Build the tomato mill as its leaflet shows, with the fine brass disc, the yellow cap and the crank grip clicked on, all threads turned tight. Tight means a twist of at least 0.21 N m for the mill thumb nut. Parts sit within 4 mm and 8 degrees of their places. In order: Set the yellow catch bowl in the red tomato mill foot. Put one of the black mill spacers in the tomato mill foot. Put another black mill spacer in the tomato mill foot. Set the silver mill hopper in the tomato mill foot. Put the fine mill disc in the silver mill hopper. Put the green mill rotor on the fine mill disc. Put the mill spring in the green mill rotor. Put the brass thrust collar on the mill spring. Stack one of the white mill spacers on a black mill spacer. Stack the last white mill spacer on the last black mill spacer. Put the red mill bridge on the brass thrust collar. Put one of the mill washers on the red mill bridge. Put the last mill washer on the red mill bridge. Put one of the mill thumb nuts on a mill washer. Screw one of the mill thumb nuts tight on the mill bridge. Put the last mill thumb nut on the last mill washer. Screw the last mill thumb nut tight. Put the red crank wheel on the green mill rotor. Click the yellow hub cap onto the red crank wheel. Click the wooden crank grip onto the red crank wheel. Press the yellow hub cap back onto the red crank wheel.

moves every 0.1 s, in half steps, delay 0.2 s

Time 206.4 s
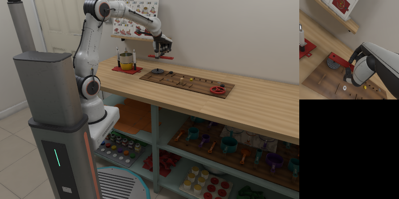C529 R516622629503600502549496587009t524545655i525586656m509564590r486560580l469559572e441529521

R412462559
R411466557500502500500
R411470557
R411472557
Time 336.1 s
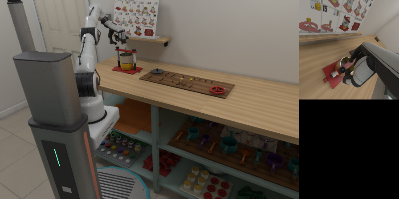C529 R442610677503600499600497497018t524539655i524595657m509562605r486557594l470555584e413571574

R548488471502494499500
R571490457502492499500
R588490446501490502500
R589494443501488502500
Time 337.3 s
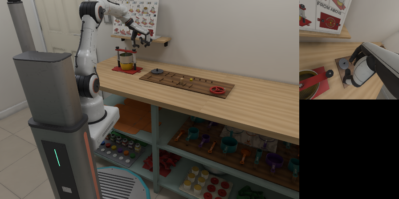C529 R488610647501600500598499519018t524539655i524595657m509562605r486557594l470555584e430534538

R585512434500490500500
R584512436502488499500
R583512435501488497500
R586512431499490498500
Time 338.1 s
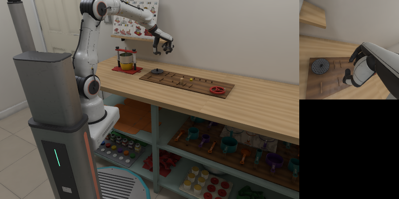C529 R525616619501600500593499536018t524539655i524595657m509562605r486557594l470555584e437528521

R582516431500488500500
R580516432500490500500
R582518431501490497500
R580518432501490497500
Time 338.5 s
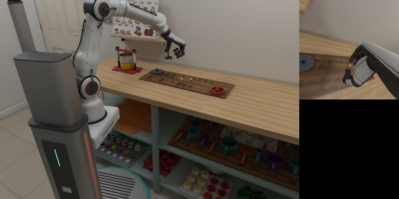C529 R542620605501600500590500544018t524539655i524595657m509562605r486557594l470555584e442528518

R580518432500490500500
R579518434500488500500
R578520432501488497500
R579522430501488497500
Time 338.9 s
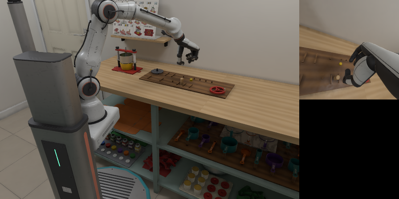C529 R560624590500600500586500551018t524539655i524595657m509562605r486557594l470555584e450530516

R577522431499490498500
R578524432499490498500
R578524432501488497500
R576524433502488499500
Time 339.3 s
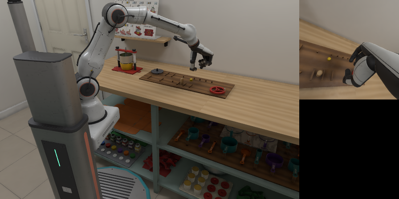C529 R577630576500600500581500559018t524539655i524595657m509562605r486557594l470555584e461535514

R575526436502490499500
R573528437499490498500
R560528447499492498500
R539524464501494497500
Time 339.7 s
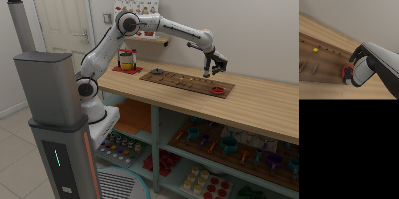C529 R594636562500600500575500566018t524539655i524595657m509562605r486557594l470555584e475543511

R520518481
R506506493
hold
hold
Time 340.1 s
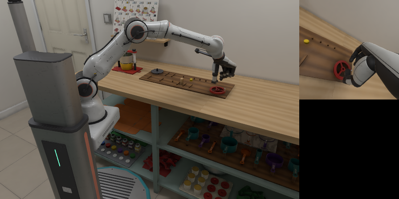C529 R602641555500600500573500569018t524539655i524595657m509562605r486557594l470555584e484551508

hold
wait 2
R494496502
hold
R496498502
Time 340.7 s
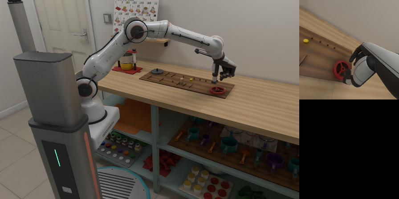C529 R602641555501600500573499568018t524539655i524595657m509562605r486557594l470555584e484551508

hold
hold
hold
Rt500498503i500504505m500500503
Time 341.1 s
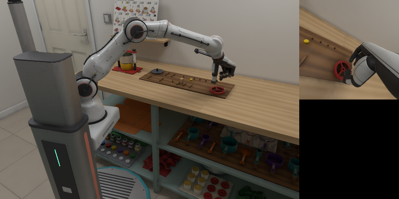C529 R602641555501600500573499568018t524539655i524595657m509562605r486557594l470555584e483551508

Rt500486514i499518516m499503523
Rt501471522i501536521m497529556
Rt499455517i504541514m499562564
Rt498462507i509529505m501575547
Rt497476499i509516499m503553517
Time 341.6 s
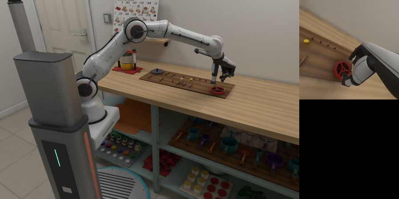C529 R602641555501600500573499568059t524518674i523623677m507574648r486557594l470555584e483551508

Ri506508498m502528501
Rt499496499m501514499
Rm500509500
Rt500505501i501502499m500496500
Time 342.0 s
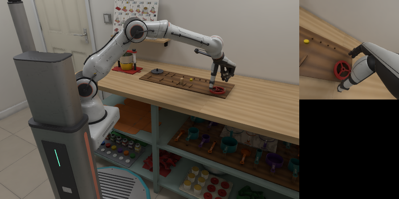C529 R602641555501600500573499568135t521486676i533644679m509642677r486557594l470555584e483551508

R498498501498500501500t500511501i501497499m500488500
Rt500515501i501493499m500488500
R498498501498500501500t500507500
Rt500504500i500498499m500495500
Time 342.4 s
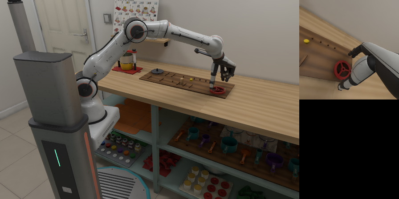C529 R602641555501600499573500568124t521494677i534640679m509639678r486557594l470555584e483551509

Rt500500499m500499500
Rt500505500i500499500m500498500r500500499
Rt500501500m500499500r499500500
Ri500497500
Rr500500501
Ri500498500
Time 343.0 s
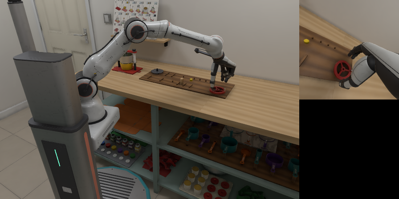C529 R602641556500600499573501568111t521501677i534634678m509633678r486557593l470555584e484551509

hold
R497508499
R497522499
R498534501
R498536501
R497532499501500497500
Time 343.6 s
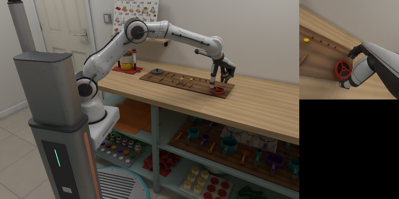C529 R602643555500600499573501568111t521501677i534632678m509633678r486557594l470555584e484552509

R497528499
R497514499
R497504499500500500500
hold
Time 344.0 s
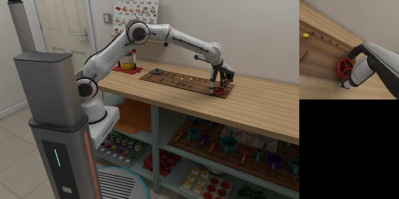C529 R602650556501600499573500568111t521501677i534632678m509633678r486557594l470555584e486553509

hold
Rt500502500i500498500m500498500
Rt500505500i500495500m500495500
Rt500505500i500495500m500495500
Rt500505500i500495500m500495500
Rt500505500i500495500m500495500
Rt500505500i500495500m500495500
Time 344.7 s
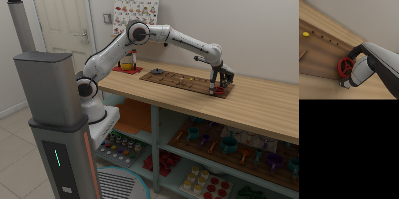C529 R602651555501600499573500568103t521504677i534628678m509629678r486557594l470555584e486554509

Rt500505500i500495500m500495500
Rt500505500i500495500m500495500
Rt500499500i500499500m500495500
Rt500502500i500499500m500499500
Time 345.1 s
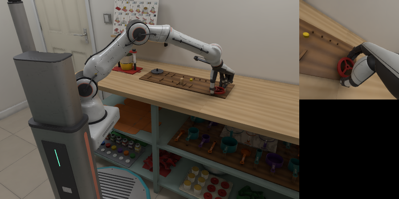C529 R602651555501600499573500568092t521509677i534623678m509623678r486557594l470555584e486554509

Rt500509500i499496500m500498500r500501497l500501498
Rt501516500i499493500m500496499r500500496l501500496
Rt501517500i499492500m500494499r500500496l501501496
Rt501517500i500491500m500492499r500500496l501501496
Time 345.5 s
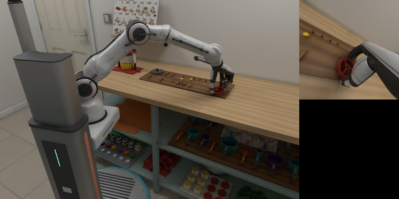C529 R602651555501600499573500568090t521510677i534622678m509621678r486557593l470556583e486554509

Rr500500496l501501496
Rr500500496
Ri499491500r500501496l500501497
R498496501r499501496l500501497
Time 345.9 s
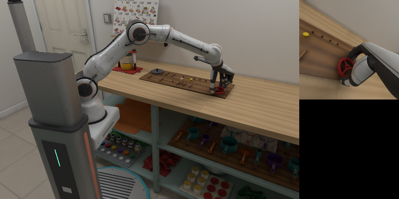C529 R602651555501600499573500568088t521512677i534621678m509621678r486557587l470557578e486554509

R496486502
R492470506r499501496l500501497
R475458519
R456454536
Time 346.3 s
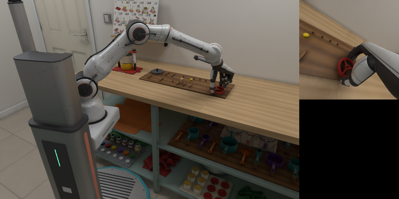C529 R602650556501600499573500568088t521511677i534621678m509621678r486558583l470558575e485553509

R439454552r500502498l500501499
R429456558
R423462560
R422464561
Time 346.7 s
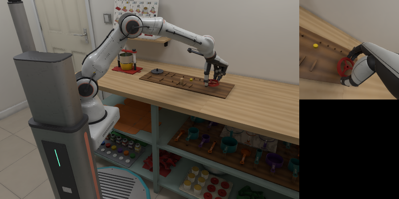C529 R592641565501600499573499568088t521511677i534621678m509621678r486559580l469559572e478546511

R420464562501502502500
R420464562
R417466561
R417468561
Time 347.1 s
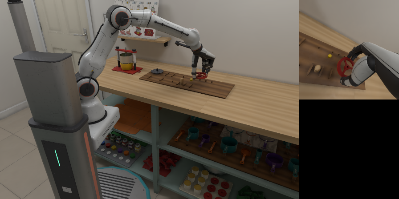C529 R575633578502600499574499567088t521511677i534621678m509621678r486560580l469559572e465537514

R416470559
R416470559
R418470558
R417470561
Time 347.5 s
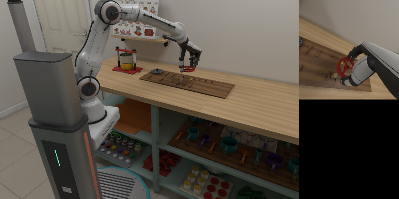C529 R558627591502600499574499567088t521511677i534621678m509621678r486560580l469559572e454532515

R415472560
R416472557
R416474557501502502500
R416472559
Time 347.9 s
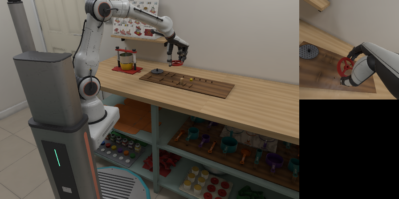C529 R540622604502600499574499567088t521511677i534621678m509621678r486560580l469559572e444528515

R416474559
R416476559
R416478557
R416476557
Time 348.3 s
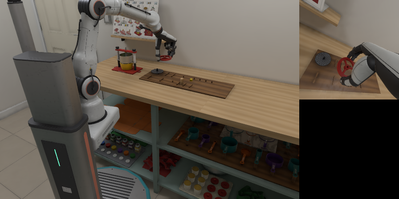C529 R522616617502600500575499567088t521511677i534621678m509621678r486560580l469559572e437527515

R416474559500500500500
R418476558
R416478559
R417480557501500502500
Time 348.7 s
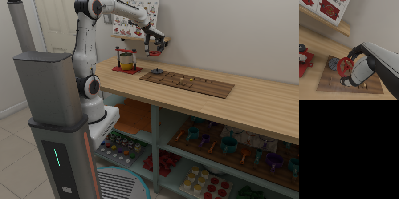C529 R504611631502600500575499566088t521511677i534621678m509621678r486560580l469559572e433526517

R416480559
R416482559
R417482561
R417482561501500502500
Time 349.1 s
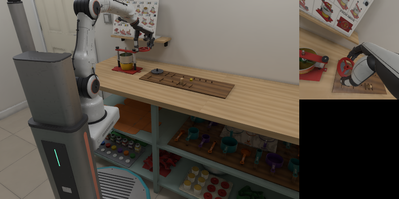C529 R487607644502600500575499566088t521511677i534621678m509621678r486560580l469559572e430527522

R419484560
R418484563
R422488561
R427494559
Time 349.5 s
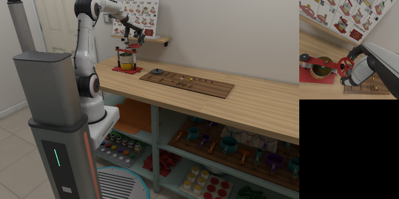C529 R469604657502600500575499566088t521511677i534621678m509621678r486560580l469559572e427530530

R441502546
R461508532
R482506514
hold
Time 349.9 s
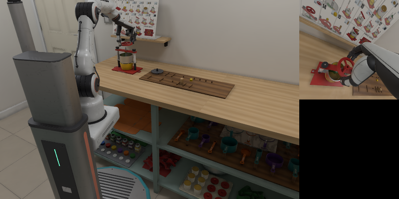C529 R455604669502600499575499566088t521511677i534621678m509621678r486560580l469559572e424535541

hold
hold
hold
hold
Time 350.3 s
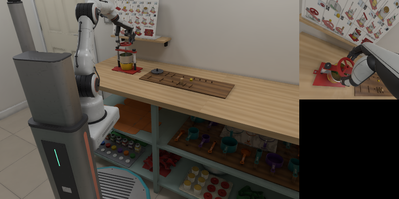C529 R453604671501600500575499566088t521511677i534621678m509621678r486560580l469559572e423536542

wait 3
R503498497
R505498496
R503498497500502500500
hold
hold
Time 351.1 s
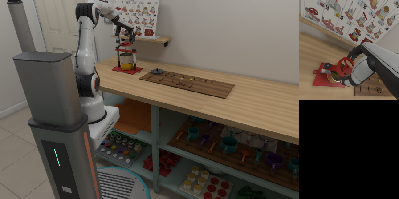C529 R454605670501600500575499566088t521511677i534621678m509621678r486560580l469559572e423536542

hold
R501498497500498500500
R501502497
R501506497500498500500
R501508497499498503500t500516499r500502500
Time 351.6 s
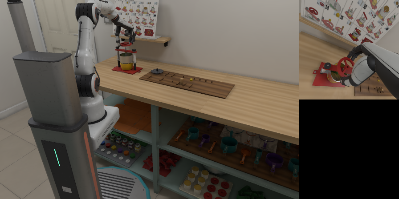C529 R454605671501600500575499566088t521511677i534621678m509621678r486560580l469559572e423536542

R501506497
R501506497
R501508497
R501508497
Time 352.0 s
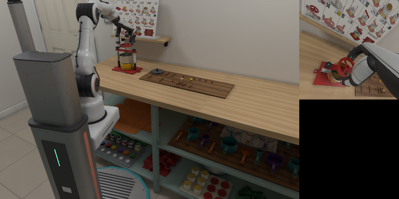C529 R454607671500600499575500567088t521511677i534621678m509621678r486561580l469559572e424536543

R501508497
R501506497
R501508497
R501508497
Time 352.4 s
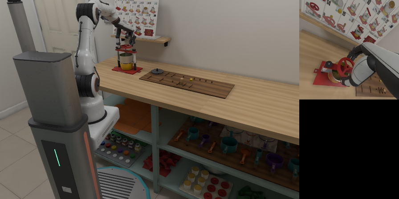C529 R454609670500600499575500567088t521511677i534621678m509621678r486562580l469559572e424537543

R501508497
R501508497
R501508497
R501506497
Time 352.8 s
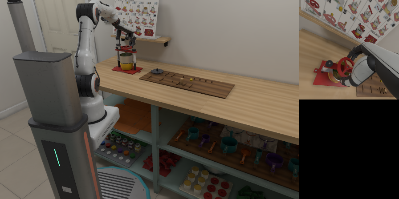C529 R454612671500600499574500567088t521511677i534621678m509621678r486562580l469559572e424537543

R501504497
R501500497
hold
hold
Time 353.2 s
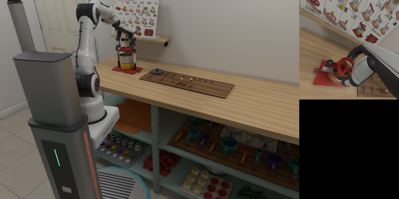C529 R454613670500600499574500567088t521511677i534621678m509621678r486562580l469559572e424537543

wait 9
Rt502516499
hold
hold
hold
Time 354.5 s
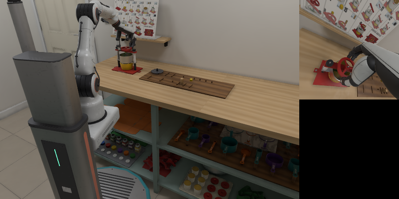C529 R454613670500600499574500567088t521511677i534621678m509621678r486562580l469559572e424537543

hold
Rt501515500
Rt500507500i500496500m500497500
Rt500499500i500501500m500501500
hold
Rt500499500i500502500m500502500
Rt500498500i500502500m500502500
Rt500497500i500504500m500504500
Rt500494500i500505500m500506500r500500504l500499502
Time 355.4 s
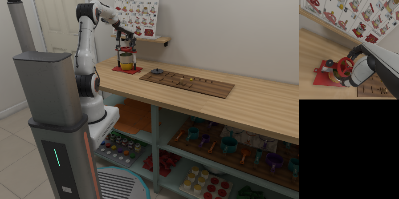C529 R454613670500600499574500567092t521509677i534623678m509623678r486562580l469559572e424537543

Rt500496500r500497508l501497507
Rr500498505l501498505
Rr500497508l501498508
Rr500498506l501499506
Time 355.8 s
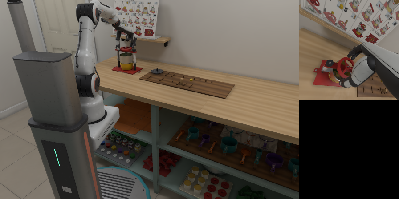C529 R454613670500600499574500567103t521504677i534628678m509629678r486560585l469557577e424537543

Rr500498506l501499506
Rr500500503
Rr500500502
R501490497
